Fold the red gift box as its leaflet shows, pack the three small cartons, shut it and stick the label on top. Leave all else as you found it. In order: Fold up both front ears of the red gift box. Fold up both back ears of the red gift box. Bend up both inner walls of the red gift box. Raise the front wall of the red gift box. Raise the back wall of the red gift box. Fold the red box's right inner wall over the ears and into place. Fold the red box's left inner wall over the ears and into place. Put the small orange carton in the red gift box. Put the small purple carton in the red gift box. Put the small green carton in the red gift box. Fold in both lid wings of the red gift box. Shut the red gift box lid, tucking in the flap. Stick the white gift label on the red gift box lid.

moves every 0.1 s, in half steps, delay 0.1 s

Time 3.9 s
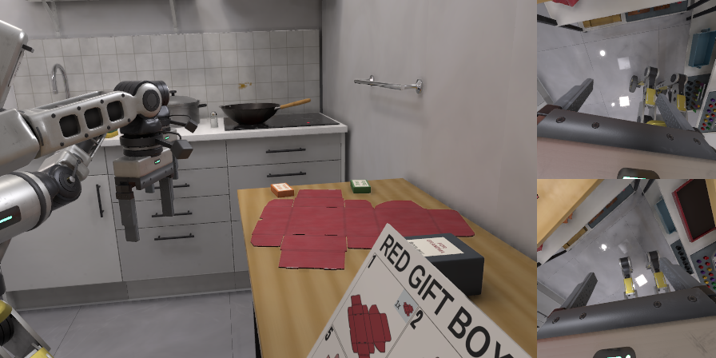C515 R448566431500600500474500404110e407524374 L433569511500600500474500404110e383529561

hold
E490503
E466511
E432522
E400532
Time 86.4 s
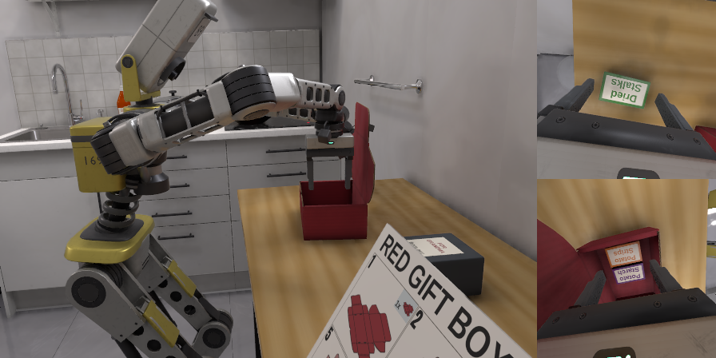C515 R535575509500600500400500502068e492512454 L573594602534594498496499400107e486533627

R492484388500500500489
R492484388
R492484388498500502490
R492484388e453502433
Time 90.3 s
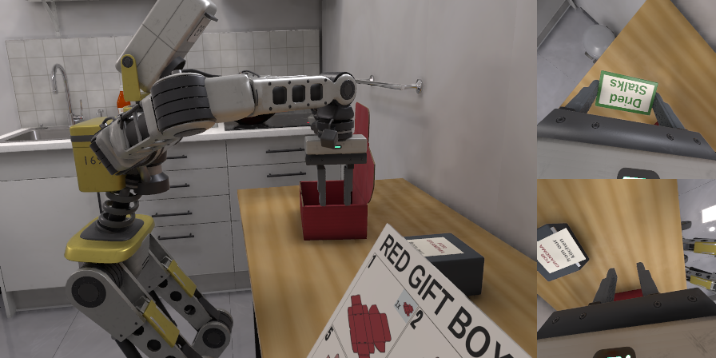C515 R531567455500600500400500502036e469513417 L551571599528594520558500418089e478519633

L464468475500462502500
L469482456500462500500
L473494438500462500500
L480508417500462500500
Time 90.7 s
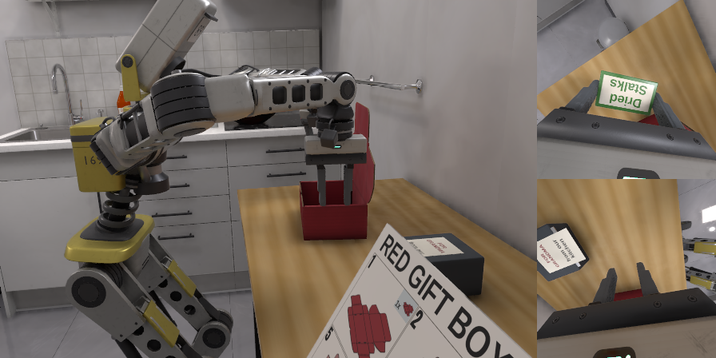C515 R531567455500600500400500502036e469513417 L543565594521594527578500438089e480515629

L485520405500462500500e545488427
L489526399498464500500
L491526396498464500500
R500500500 L490526394500464500500
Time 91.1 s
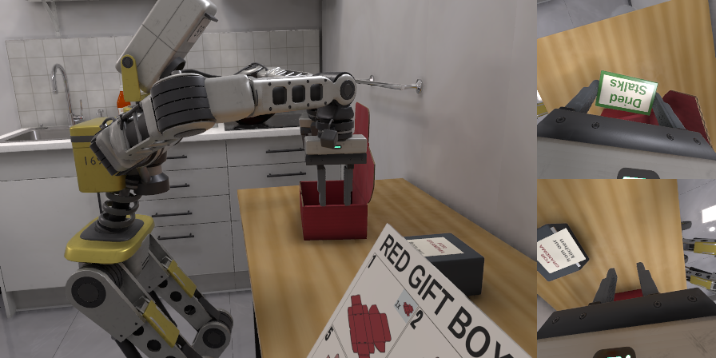C515 R531567455500600500400500502036e469513417 L539569572512594532594500465089e489513615

L488526395500464500500
L488528395500464500500
L489526403500466500500
L493516436498478500500
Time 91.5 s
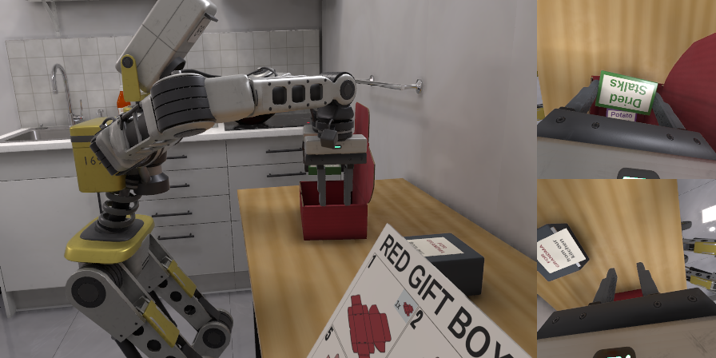C515 R531567455500600500400500502036e469513417 L537574549503594535600500491089e497516594

hold
hold
hold
hold
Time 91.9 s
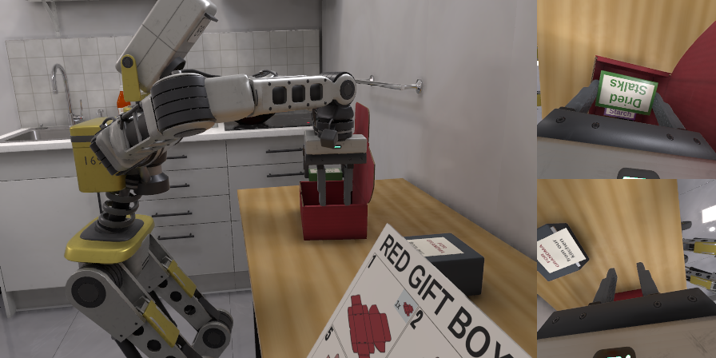C515 R531567455500600500400500502036e469513417 L536576544500594534600500498089e498518586

hold
L508540501
L514582501500502498500
L510602499
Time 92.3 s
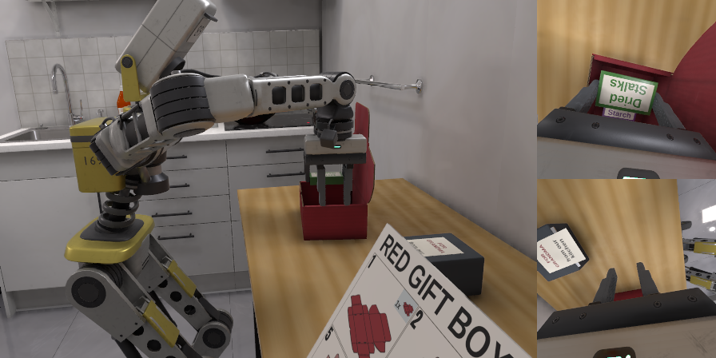C515 R531566455500600500400500502036e469513417 L537578544501594534600500498089e499519586

L502596500
L500576500
L500554500500500500509
L500528500
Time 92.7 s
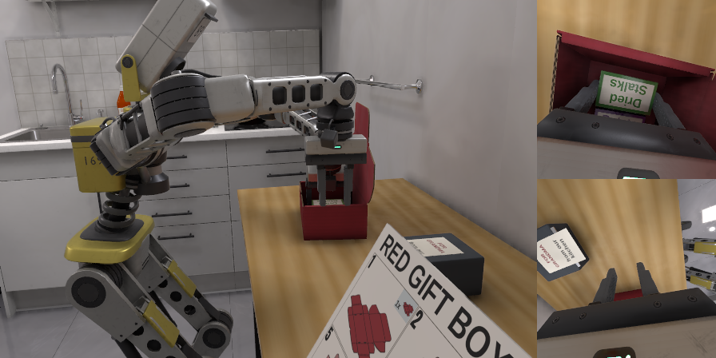C515 R531567455500600500400500502036e469513417 L538600544501594534600500497089e501529585

hold
hold
hold
hold
R513498511506500500500 L500456500e496468502
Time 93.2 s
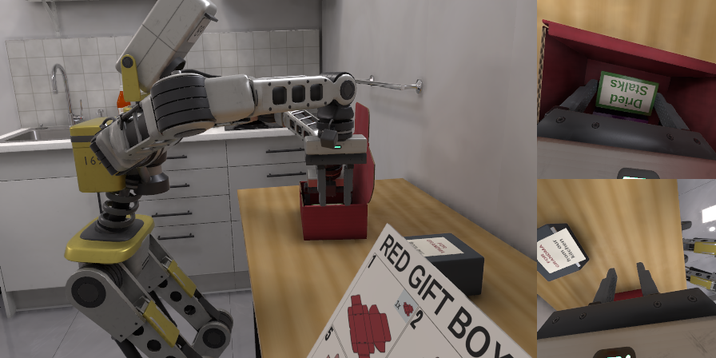C515 R531567455500600500400500502036e469513417 L538602544501594534600500497098e501531585

R524496520512500499500 L498412500
R528496526516500497500 L498392500
R528498526516500497500 L494400506498500500500
R528496526514500499500 L496426534488500501500
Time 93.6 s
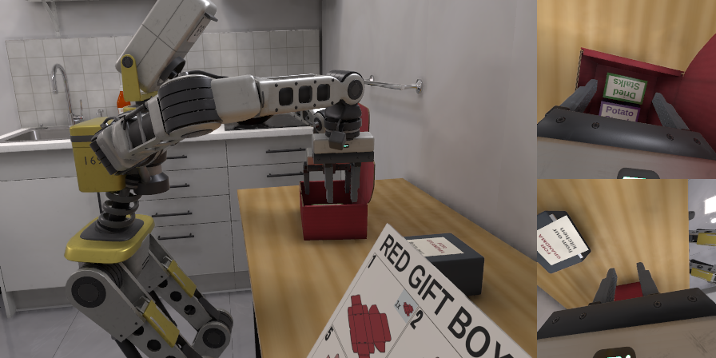C515 R536566459501600509400501502036e472514419 L538585544502594534600499497098e500522586

R528496526514500499500 L501458568476500500480
R530496526516500497500 L504482590466500500500
R528496526516500497500 L505492594464500501484
R528496524516500499500 L505496594464500501500
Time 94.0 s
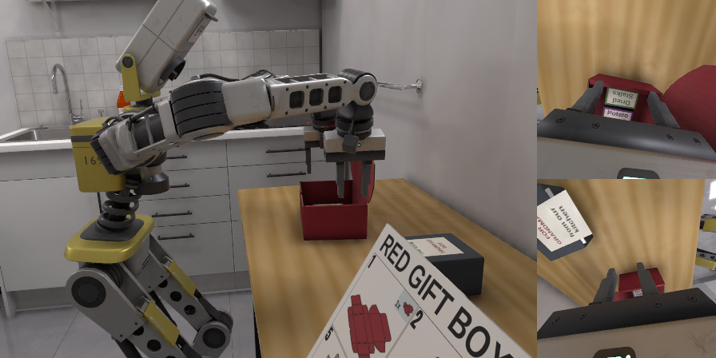C515 R542565465502598520400502502036e475515422 L538576559502599515600499497068e495518605

R528494526516500499500 L507494592464502501490
R528496524514500497500 L516488579464502499500
R528496524514500497500 L527482562464500499489
R528496524516500499500 L545472537464500501500
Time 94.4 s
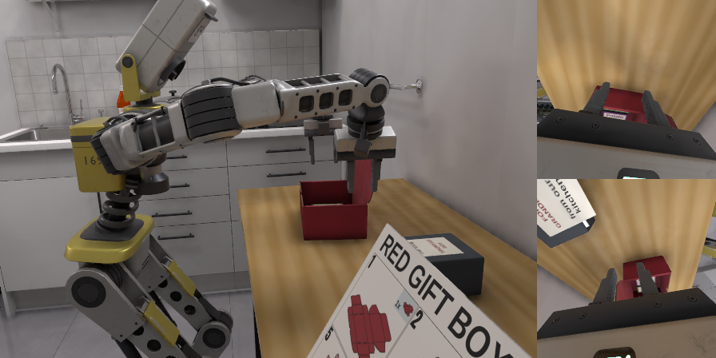C515 R548564470503595530400503502036e479517425 L540574577503599488600497496047e484523628

R530496524516500499500 L561464516464500501490
R528496524516500497500 L576454493464500499500
R526496522514500497500 L577454480468500498500
R517496515 L551470482480500499500
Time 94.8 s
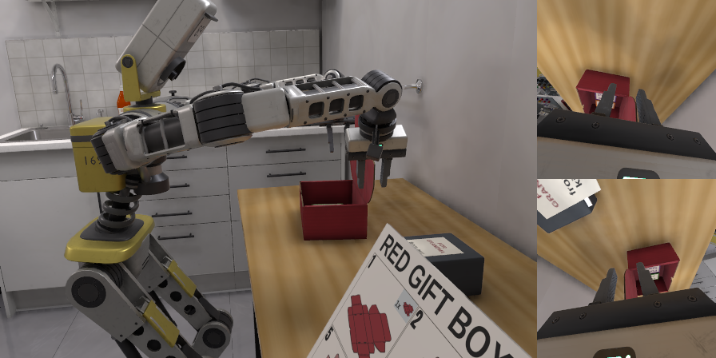C515 R554563476504591541400504503036e483520429 L554565579502592462600496497036e485526628

hold
R498498502502500500500
R498500500 L500498502500500498500
hold
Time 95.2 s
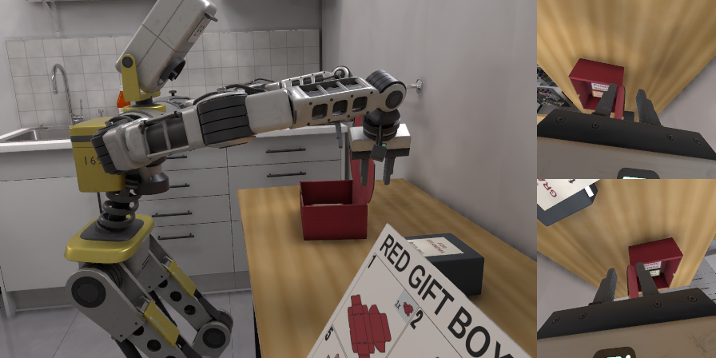C515 R555563477505590544400504503036e484521430 L558563577502590456600496497036e489527622

L500500500
hold
R500500502500500500494 L500500498500500500494
R499500516500502500500 L499500486
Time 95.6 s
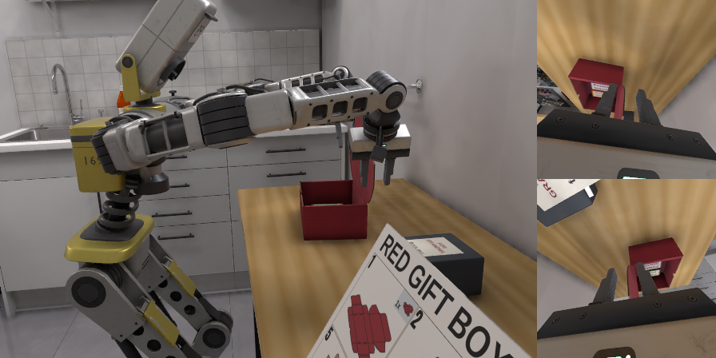C515 R555563477505590544400504503036e484521430 L558563577503590456600495497036e489527622

R498500530500504500493 L498500470500500500493
R497498538498504498500 L497500462e503488490
R498498534500504498500 L498500466500498500500e503492492
R499500520 L498498478
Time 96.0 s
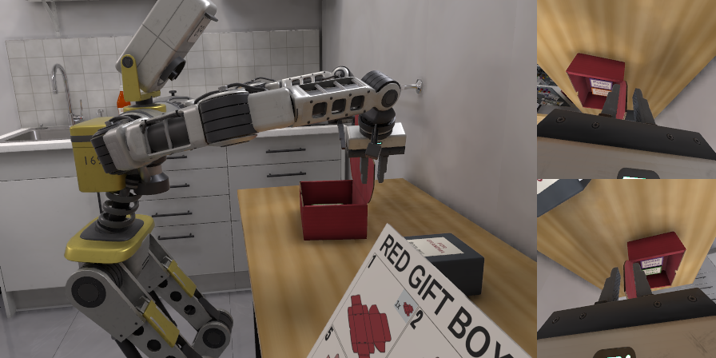C515 R555563483506590543400504505024e485520431 L558563571503590456600495497024e490526621

R501500508
R500500502
R500500500500500500476 L500500502500500500476
hold
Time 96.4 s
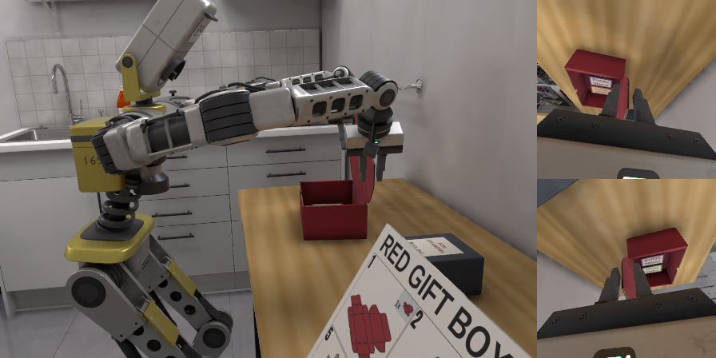C515 R555563485507590544400505506024e485520432 L558563569503590456600495498019e490525620

hold
hold
R498500500500502500500 L498500500500498500500
R490500501500516502500e487486487 L490500499500486502500
R482500503500530504500 L482500497498472504500
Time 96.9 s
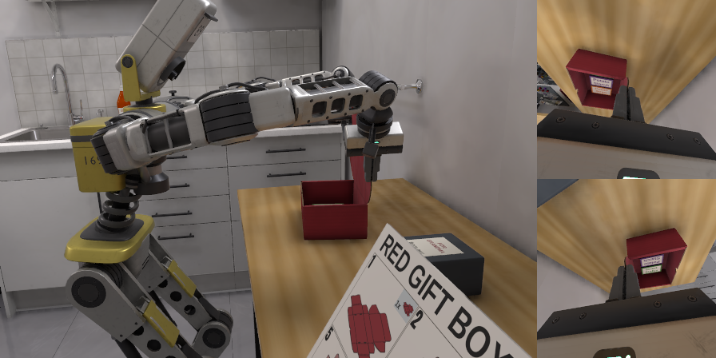C515 R554563485507590544400504506002e485520432 L558563570503590456600496498002e490525620

R478500506500536506500 L478500496498464506500
R478500506500536506500 L478500496498464506500
R478500508500536504500 L477500494498464504500
R479500510500536502500 L475500492500464502500
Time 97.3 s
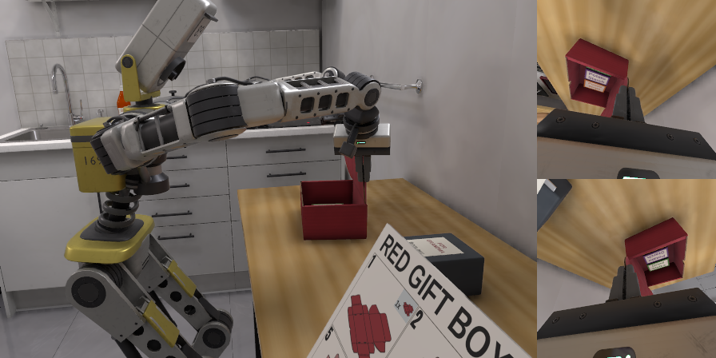C515 R550563486514590542405501530002e480516427 L554563569511590457598499522002e485525627

R479500512500536500500 L477502490500462500500
R479502514500536498500 L477502488500462498500
R479502514500536498500 L479502487498464498500
R481502515500536498500 L479502485498464498500e485484511
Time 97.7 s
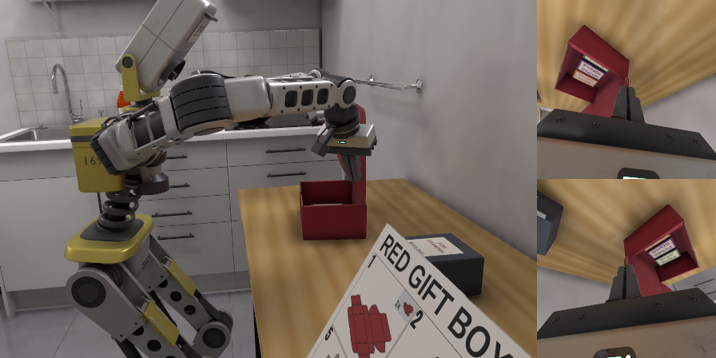C515 R546563488526589537416501555002e475513423 L549563567523589462587498548002e480523633

R481502517500536498500 L481502483498464498500e486480507
R481502517502536498500 L481502483498464498500
R483502519502536498500 L483502483498464496500
R483502519502536498500e497464520 L483502483498464496500
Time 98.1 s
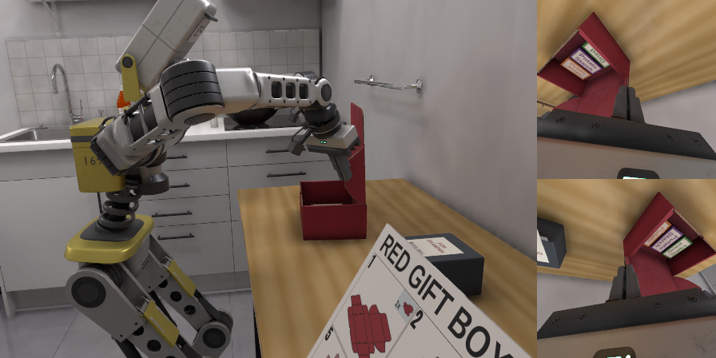C515 R542563491537588529434503575002e472508422 L544563565535588469571497570002e477520635

R485504519502536496500 L485504481498464496500
R487504521502536496500 L486504479498464496500
R489504521502536496500 L486504479496464496500
R490504523504536496500 L486506479496466496500
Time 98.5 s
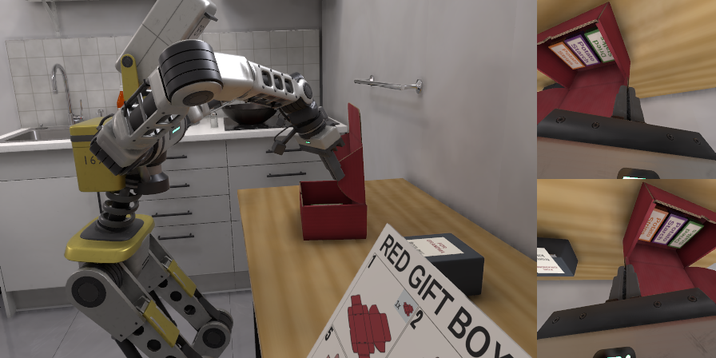C515 R538564495546587519457503590002e472501427 L541564561545587478549496587002e477517633

R490506523504536494500 L488506477496466494500
R492506523504536494500 L490506477496464494500
R494506523504534496500 L492506476496464494500
R496506522506534494500e514478549 L492506476494466494500
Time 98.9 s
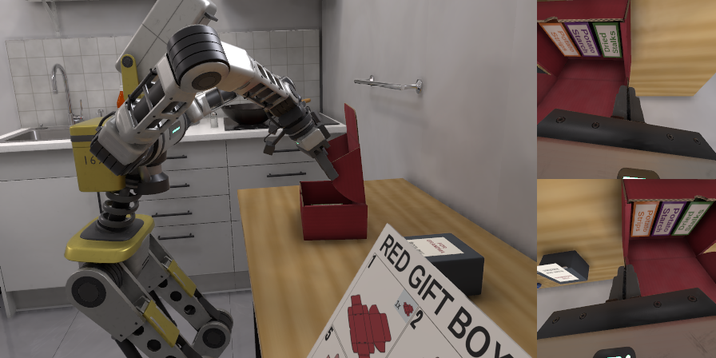C515 R536565499554584507483502599002e474496435 L538565557553584489524497597002e480514629

R493508521505530492500 L492510478493470492500
R491512517503526486500 L491514483495474486500
R487520509502516478500 L487522489496484478500e511500483
R484528503500506470500 L484528497498496470500e506508496
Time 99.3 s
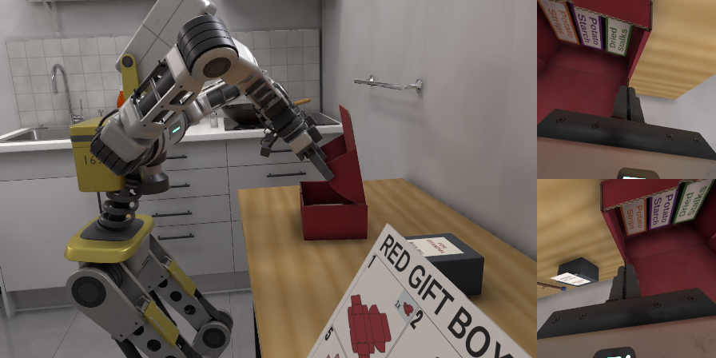C515 R535567503561579497506499600002e477492445 L537566552561579500500500600002e485512622

R484532501498500466500 L484532501500500466500e510518497
R486532501498500466500 L484534501500500466500
R488532501498500466500 L486536499500500466500
R490530501498500468500 L488532499500500468500
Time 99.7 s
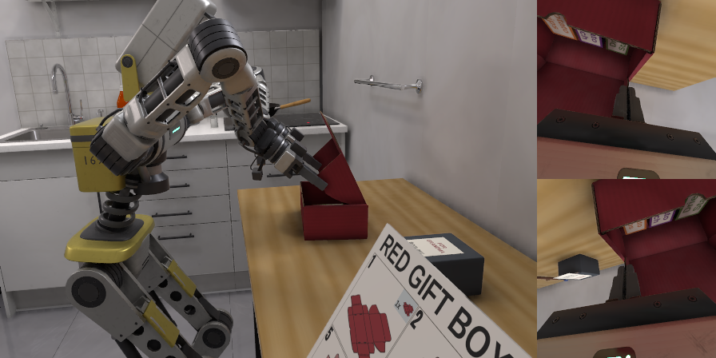C515 R531572504579561495508498600002e481494451 L533572552580561500498502600002e487515620

R494518502499500480500 L494522498499500482500
R498506502500500494500
L500504500500502502500
hold
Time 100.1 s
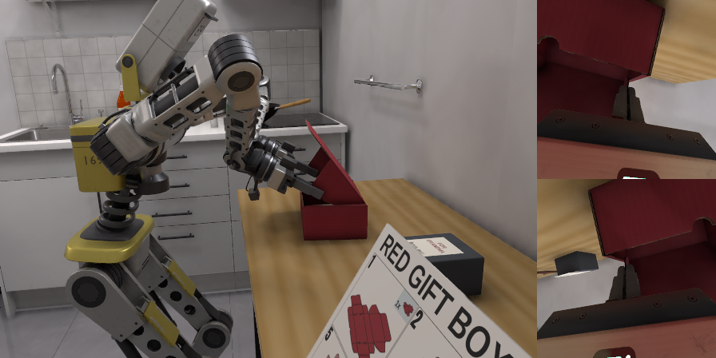C515 R530577504588548495508497600002e486499456 L532576552588547500498504600002e490521618

hold
L492508501502502506510
L484514501505504510500
R500500500 L474516502503504512500e496494502
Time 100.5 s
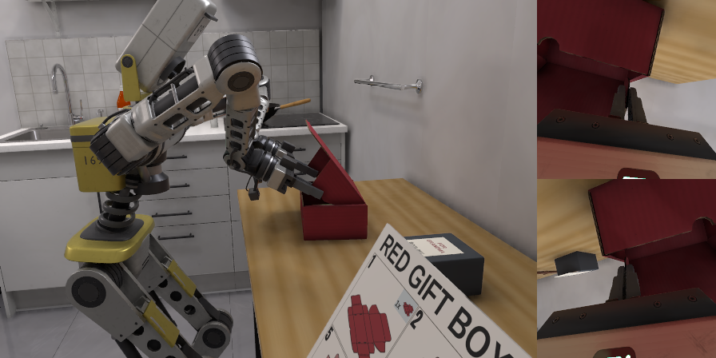C515 R530577504588548495508497600002e486499456 L531577552588548500499503600012e490521618

L466518506501502514500
L475512520501500518500
L491500537502500524506
L500478550500500530500
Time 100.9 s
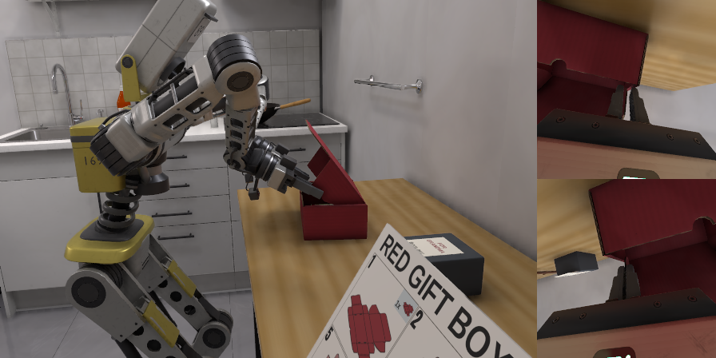C515 R530576504588548495507497600002e486499456 L525580554582557499501501600012e489520620

L502456554500502534506
L507446540506510530500
L514446521512520521505e456466527
L518450505515528513500e473470510
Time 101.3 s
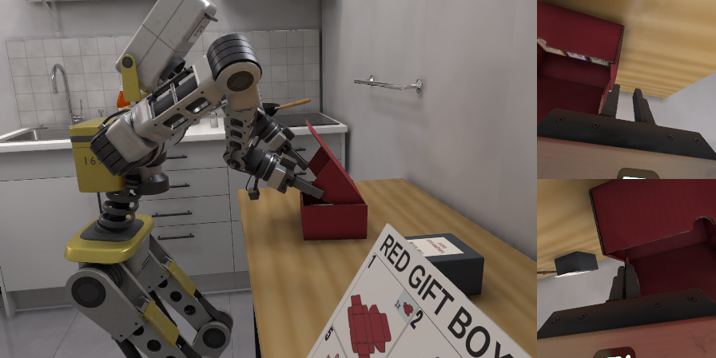C515 R530576504588548495507497600002e486499456 L525572564567574498504499600024e475514634

L522454496517532509505
L522458492517534507500
L521458490517534507505
L522458492518532505500
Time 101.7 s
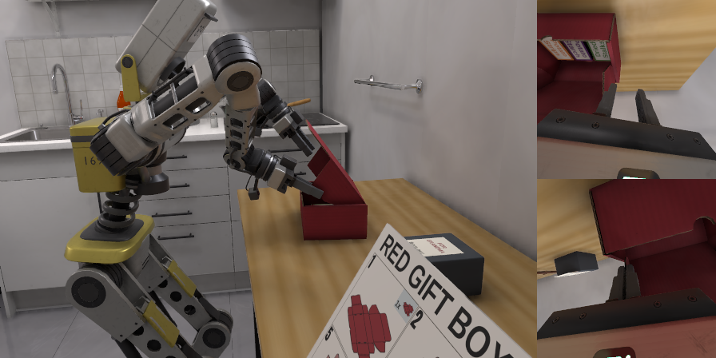C515 R530576504588548495507497600002e486499456 L530562564560580493526489596034e471509635

L522458492518532505505
L522458492516534505500
L522458492517534507506
L522458492519534507500
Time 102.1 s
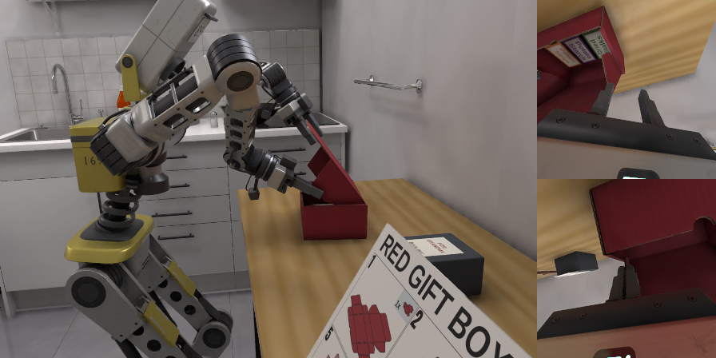C515 R530576504588548495507497600002e486499456 L534553562554583489549479585044e472506633

L522458492518534505505
L522458494516534505500e510482477
L522458494516532505505
L522458492516532505500
